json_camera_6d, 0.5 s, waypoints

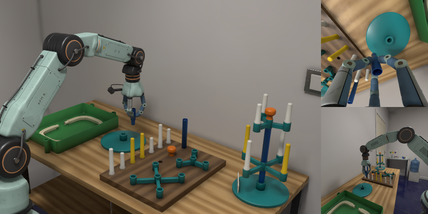R -114 31 1674, -2 92 38, 22 -37 90, 14, tips 0 -12 146, 14 9 146, -14 8 146. Base. Camera 821, 2 -93 -38
{"arm": {"position": [-0.114, 0.031, 1.674], "rotation": [-0.975, -0.100, 0.196, 0.219, -0.370, 0.903], "gripper": 0.014, "thumb": [0.000, -0.012, 0.146], "index": [0.014, 0.009, 0.146], "middle": [-0.014, 0.008, 0.146]}, "base": [0.000, 0.000, 0.000]}

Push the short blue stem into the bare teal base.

{"arm": {"position": [-0.159, 0.056, 1.747], "rotation": [-0.976, -0.104, 0.194, 0.219, -0.375, 0.901], "gripper": 0.016, "thumb": [0.000, 0.012, 0.130], "index": [-0.016, -0.009, 0.123], "middle": [0.016, -0.009, 0.123]}, "base": [0.000, 0.000, 0.000]}
